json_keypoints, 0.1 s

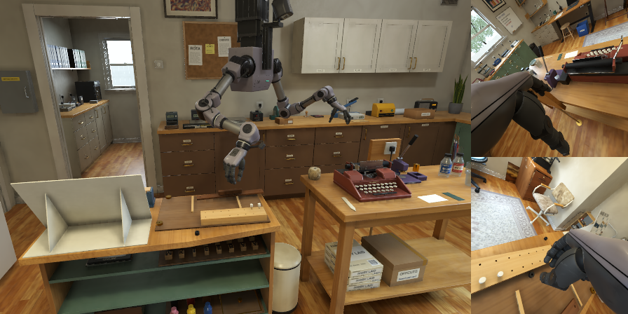R 306 -673 1014, -2 2 -100, -17 -99 -2, 18, tips 15 30 125, 22 64 125, 5 64 126, -11 40 66, -27 38 59. L 488 351 1126, 0 0 -100, -100 0 0, 96, tips 15 12 123, 26 -105 124, 5 -106 125, -16 -106 122, -40 -102 103. Base. Camera 919 -1638 1478, -51 80 -30, 84 54 -1
{"right": {"points": [308.0, -675.5, 1133.5, 308.9, -654.1, 1013.8, 302.2, -692.1, 1013.2], "thumb": [15.5, 30.1, 124.6], "index": [21.9, 63.7, 125.1], "middle": [5.0, 63.5, 125.6], "ring": [-11.3, 40.0, 66.0], "little": [-27.1, 37.7, 59.3]}, "left": {"points": [487.9, 351.9, 1246.0, 430.4, 351.5, 1125.8, 546.4, 351.5, 1126.3], "thumb": [15.0, 12.0, 123.1], "index": [25.9, -105.4, 124.4], "middle": [5.0, -106.2, 125.3], "ring": [-16.1, -106.4, 121.7], "little": [-39.7, -102.0, 103.2]}, "base": [0.0, 0.0, 0.000]}

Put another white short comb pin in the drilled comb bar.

{"right": {"points": [307.6, -676.9, 1134.2, 308.7, -655.5, 1014.6, 302.1, -693.5, 1014.0], "thumb": [15.4, 30.2, 124.6], "index": [22.3, 64.3, 125.1], "middle": [5.0, 62.7, 125.7], "ring": [-11.3, 39.7, 65.9], "little": [-27.3, 37.6, 59.4]}, "left": {"points": [487.9, 350.5, 1245.5, 430.1, 350.3, 1125.4, 546.1, 350.4, 1125.6], "thumb": [15.0, 11.9, 123.1]}, "base": [-6.8, 7.8, 0.039]}
